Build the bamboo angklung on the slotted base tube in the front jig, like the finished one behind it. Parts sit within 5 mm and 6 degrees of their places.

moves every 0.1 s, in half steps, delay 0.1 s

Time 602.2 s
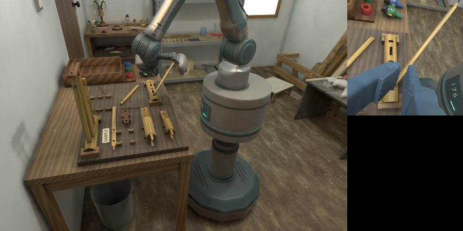C535 R482606484505567574600498495009e534496474

R501480502
R502482501
R502488501
hold
hold
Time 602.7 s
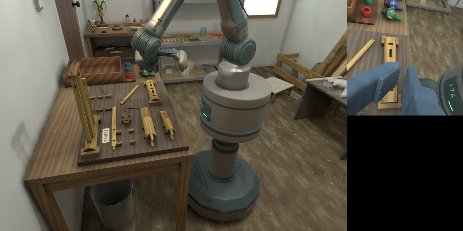C535 R482603484505567574600498495009e536494475

hold
hold
hold
hold
hold
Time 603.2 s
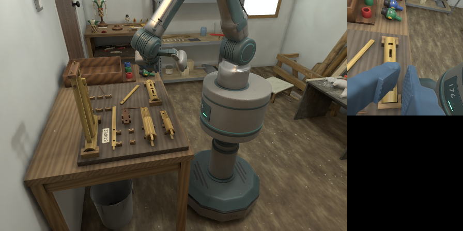C535 R482603484505567574600498495009e536494475

hold
hold
hold
hold
hold
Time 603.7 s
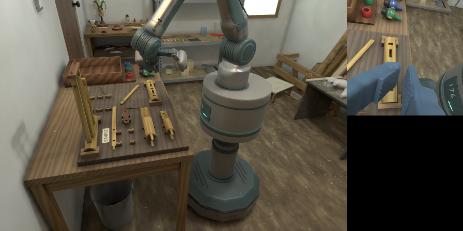C535 R482603484505567574600498495009e536494475

R502498499498506506500
R502498494497516512500
R503498484494530519500
R501500473494542527500
R502504463492550533500
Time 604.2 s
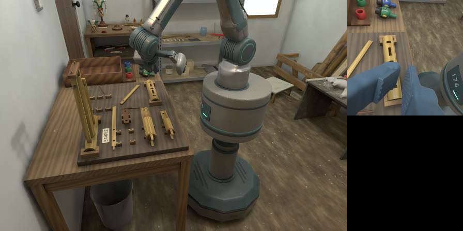C535 R482603481509570571598508480009e535495475

R503508455492552533500
R502514449492554535500
R500516444492554535540
R499518439490554535540
R499520437490554535540
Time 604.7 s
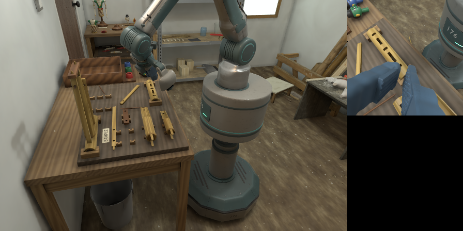C535 R482607466518579558566534433019e532498471

R499520437490554535539
R499520437491554533500
R499522437491554533500
R496522434492554533500
R496520434492556533500
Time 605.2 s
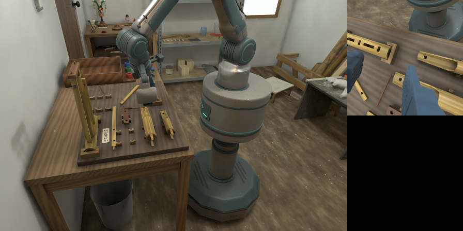C535 R481612451518587545520541411058e531499468

R496522434491556533500
R496522434491556533500
R496522434491556533500
R496520436491556533500
R496520436491556533500
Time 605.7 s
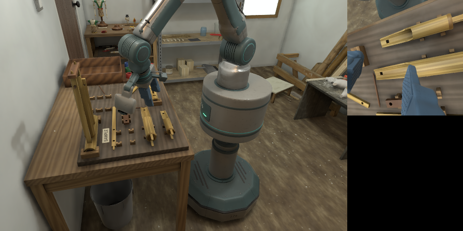C535 R480619433511594531462533413058e531501464

R493520438491556531500
R493522438494556529500
R491524439494558527500
R491524443496558528500
R489524453499556525500
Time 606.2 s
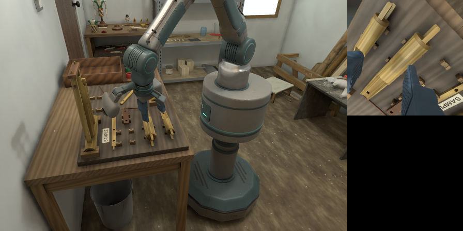C535 R478625416499597524418513444058e531505457

R492520462502552521500
R493516475502540515500
R497508489502526509500
R499502498501514504500
hold
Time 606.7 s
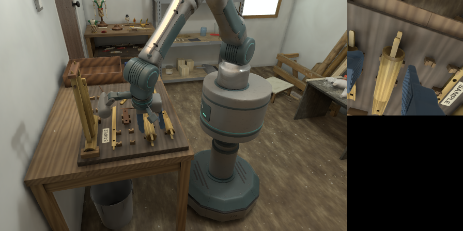C535 R476630409495596527403501478058e529511449

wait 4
R501496502
hold
hold
hold
R503508505
R504520507
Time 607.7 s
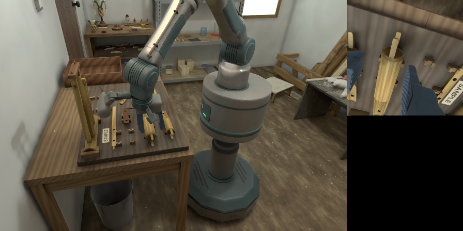C535 R475630408494596527402500478058e529511449

R503532511498498499500
R504538514
R504538514
R503532511
R504520509
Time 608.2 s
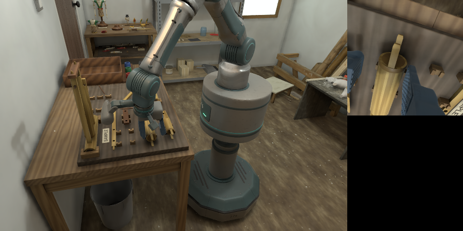C535 R476640411494596527403501477058e527514447

R503510505
R501502502
hold
R501498502500500500471
hold
hold
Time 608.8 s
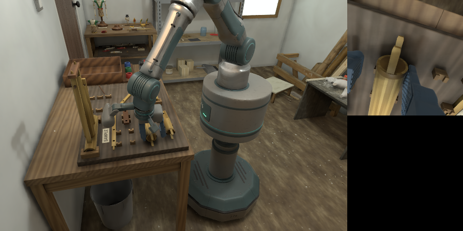C535 R476642412494596527403501477058e526515447

R501496502
hold
hold
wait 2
R501490502
R501480502
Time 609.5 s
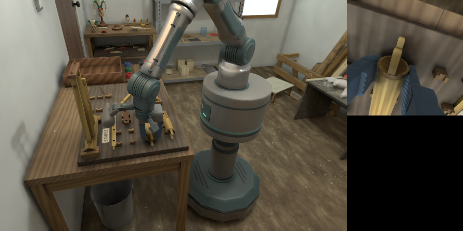C535 R476642412494596527403501477037e526515447

R503460503
R508440507
R518424518
R529416529
R539418538500500500500
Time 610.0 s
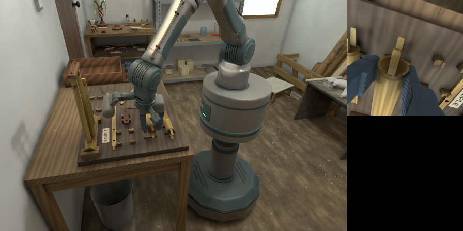C535 R478631413494596526403500477037e531508451

R545426540
R536446533
R524464524
R511482512
hold
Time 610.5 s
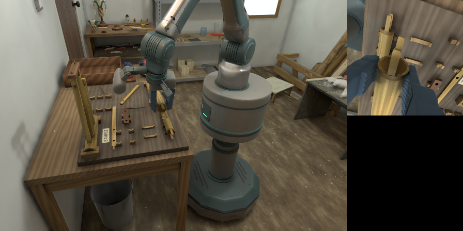C535 R487615421494596526403500477037e541497463

hold
hold
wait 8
B499499500
B496495500
B491490500
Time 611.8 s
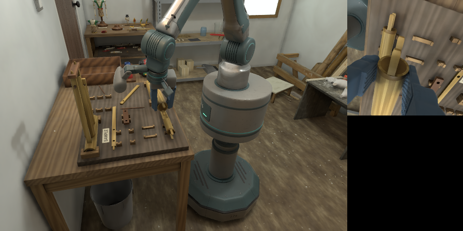C535 R487614422494596526403500477037e542497463

B487485500
B482479499
B478474499
B473469499
B469465500
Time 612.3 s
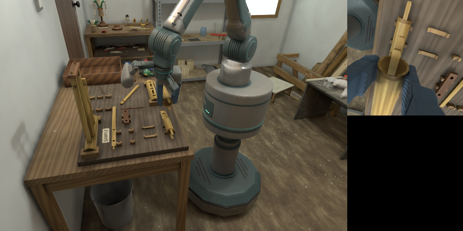C535 R492614432494596526403501478037e547496473

B466461499
B463457499
B460453499
B457450499
B455448499
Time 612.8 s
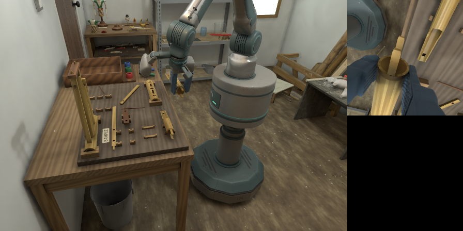C535 R506614456494596526402500478037e561496497

B453446499
B451444499
B450443499
B450443499
B451443498
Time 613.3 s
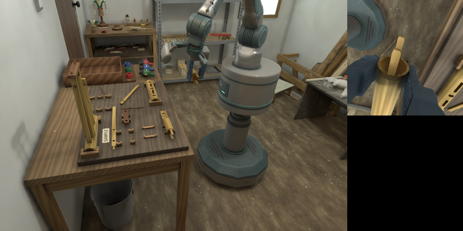C535 R524614489495596526402500478037e579496530

B451443498
B452444499
B453446499
B455448499
B457451499
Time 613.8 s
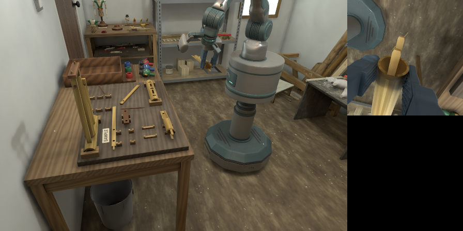C535 R543614524495596526402500479037e598497564

B460454499
B463457499
B466461499
B470465499
B474470499
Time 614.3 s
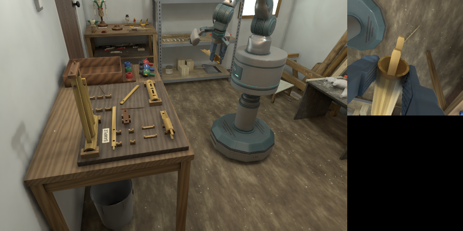C535 R558614551495596526402500479037e613497591

B478475500
B482480500
B487485500
B492490500
hold
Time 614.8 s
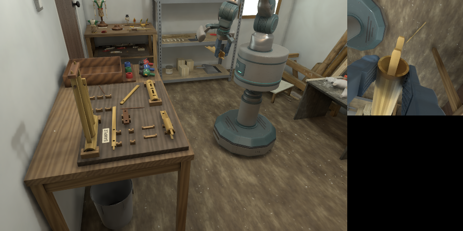C535 R566614565495596526402500479037e622497605

hold
hold
R503500503
R503510503e498516499
R501528502e498534499
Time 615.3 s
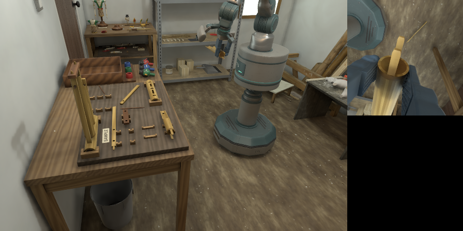C535 R567614566495596527402500479037e622497607

R501544502e497548497
R501552502e495550494
R501548502e495548496
R501544502e497546497
R501540502e498544499
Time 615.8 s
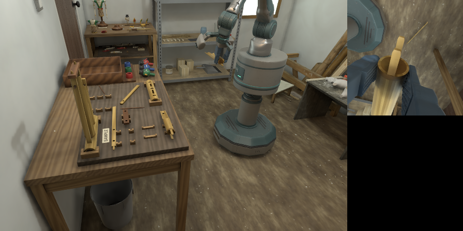C535 R567626566495596527402501479037e622507606

R501534502e500542500
R500522500e503538503
hold
R501498502
hold
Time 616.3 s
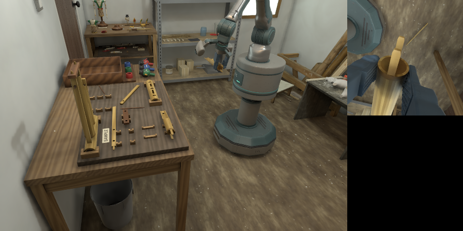C535 R567634566495596526402500479037e622517607

hold
hold
R501512513501494498500
R500528527502488494500
R497552547503478488500
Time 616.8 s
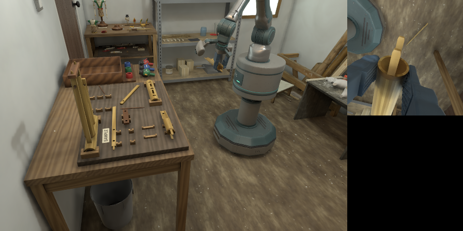C535 R567635567495596527402501478037e622516607

R496570563506470485500
R495582576507464483500
R494586579507464481500
R494588579506464481500
R494590579506462481500
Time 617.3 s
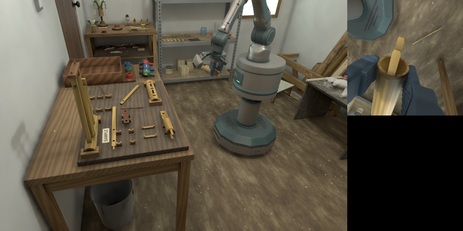C535 R565656585502595531415518451037e610523605

R495588582506462481500
R495586582506462481500
R495586582504462480500
R494588579504462480500
R494588579504462480500
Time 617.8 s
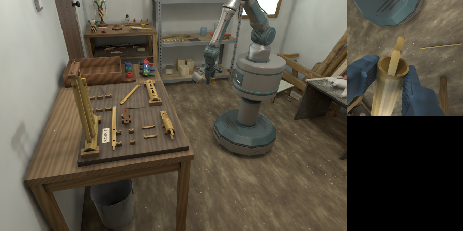C535 R564677604507593536439532428037e597533605

R494588579504462480500
R496588580502462480500
R496588580500462479500
R494586579500462479500
R494588579499462481500
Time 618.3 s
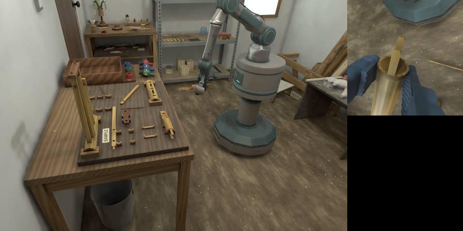C535 R562703626513590541478543412037e575555611

R494588579499462481500
R494588579497460480500
R494588579497460480500
R494588579497462482500
R492588577495462482500
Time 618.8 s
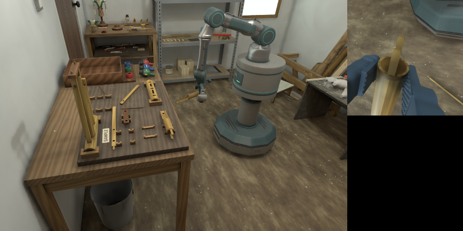C535 R561725645515589543515541410037e564573620

R492588577493462481500
R494588577492462483500
R494588577492460485500
R493590575489460486500
R493592575487460486500
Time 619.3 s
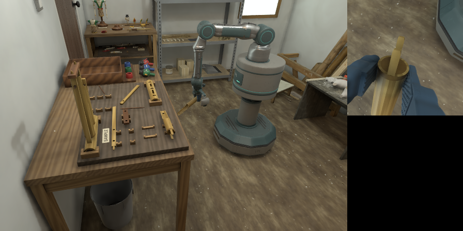C535 R560749665516589542551529419037e556596638

R493592573487460486500
R494592571487460488500
R493592569484460491500
R493594567483458493500
R492596562483456495500
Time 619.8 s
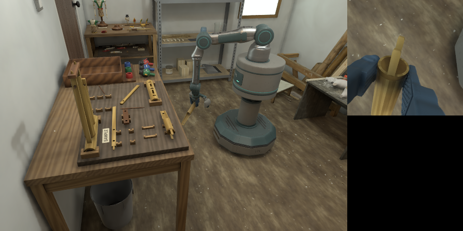C535 R559774684514593535580511441037e558620659

R495596555482456497500
R494584542485460500500
R494566529489468503500
R494542515493478504500
R496522507495488503500
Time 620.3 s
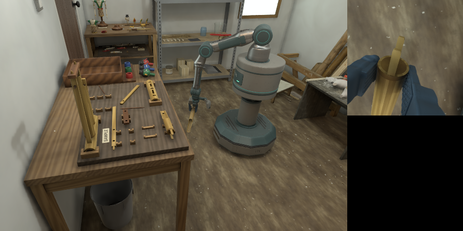C535 R558797696506597525596501472037e568641675

R497508503
hold
R498496499500500500500
hold
hold
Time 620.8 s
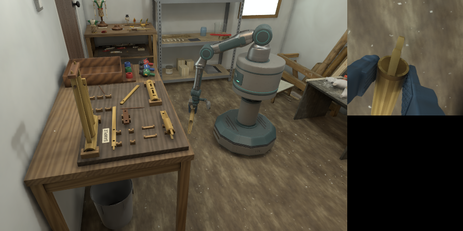C535 R557801697504597522598501478037e570644677

R502500499
R501502496
R502506494498500501500
R500510492
R503514490
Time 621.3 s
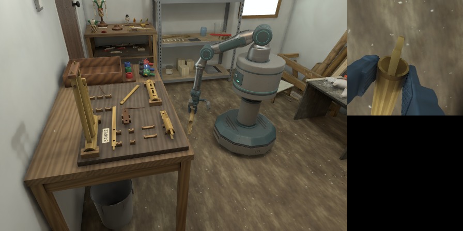C535 R557802696504597522598501478037e570645676

R501516488499500502500
R499514487
R499514487498500501500
R499514489
R500514492498500501500
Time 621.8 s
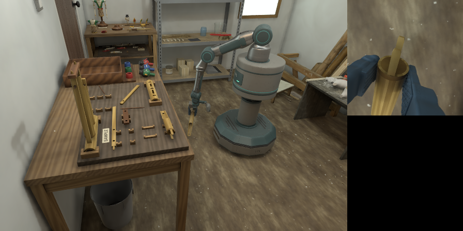C535 R557807693503598520597501478037e572651674

R502508494
R501504496
hold
hold
hold
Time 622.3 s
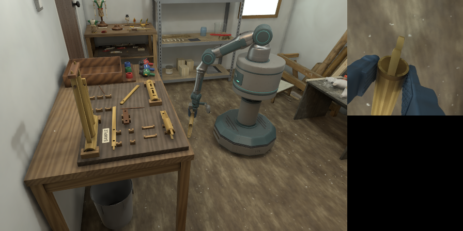C535 R557809692503598520597502478037e573653673

R502498499
R502500499
R502502499
R502502501
R502504501
R500504500
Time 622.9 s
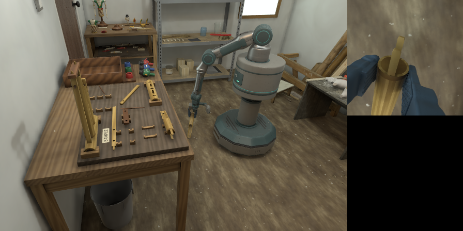C535 R557810692503598520597502478037e574655673

R501504498
hold
hold
hold
R501498498
R501498496
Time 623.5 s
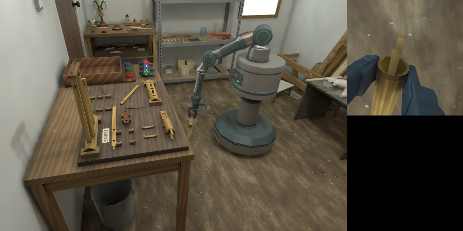C535 R557812692503598520597502478037e575656673

R500498492
R499496489
R499496489
R499498489
R499498489
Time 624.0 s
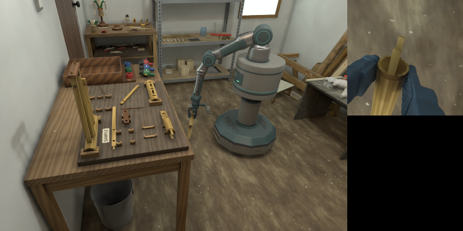C535 R556812690503598520597502478037e574656671

R499498489
R499496489
R501496490
R500496492
R500498492
